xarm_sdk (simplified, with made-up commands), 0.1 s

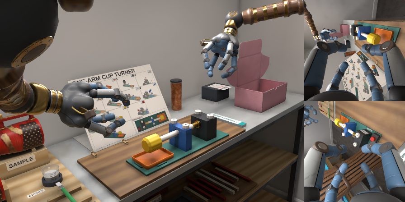R 560 -220 262, -21 71 -67, -54 -66 -53, 60, tips 0 -40 179, 40 0 179, 1 40 179, -40 0 178. L 516 298 240, -1 -93 -37, -70 27 -66, 59, tips 0 39 179, 39 0 179, 0 -39 179, -39 0 179. Base. Camera -145 686 515, 74 -59 -32, -63 -77 -5
right.set_servo_cartesian([559.5, -220.3, 261.8, -141.8, 31.8, -17.1])
right.set_gripper_position(261)
right.move_thumb(0.0, -40.0, 178.9)
right.move_index(39.9, -0.2, 178.5)
right.move_middle(0.6, 39.7, 178.5)
right.move_ring(-39.9, 0.1, 178.5)
left.set_servo_cartesian([516.1, 298.4, 239.8, -119.2, -40.7, -160.6])
left.set_gripper_position(256)
left.move_thumb(0.0, 39.2, 178.6)
left.move_index(39.3, -0.1, 179.0)
left.move_middle(0.0, -39.2, 178.9)
left.move_ring(-39.4, 0.0, 179.0)
base.move(0.0, 0.0, 0.0)

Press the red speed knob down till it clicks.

finish()
